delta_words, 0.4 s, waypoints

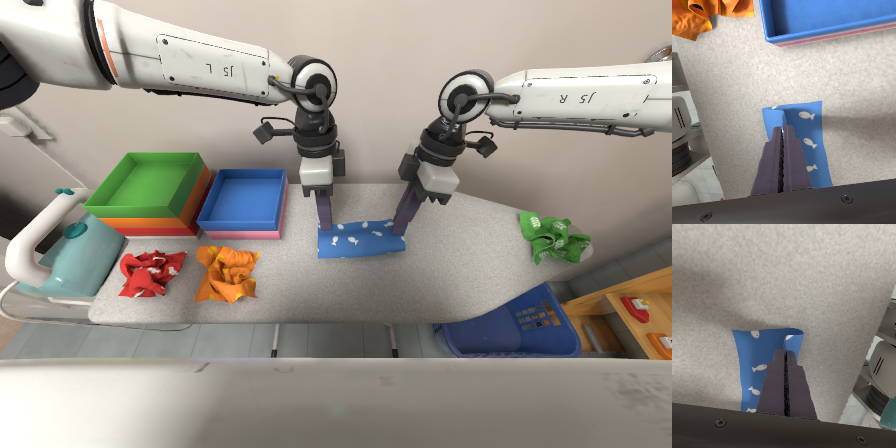R 133 402 274, -18 97 -19, 0 -19 -98, 2. L -21 393 278, 6 98 -19, 0 19 98, 2. Base. Head 0 55. Camera 1345, 0 82 57, 100 0 0

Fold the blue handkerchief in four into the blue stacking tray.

R left 2 down 20 away 22 tipnear 5 ccw 1 tipright 2 close 2 L left 5 down 26 away 22 tipnear 5 tipright 2 open 3 B500500500 E500500
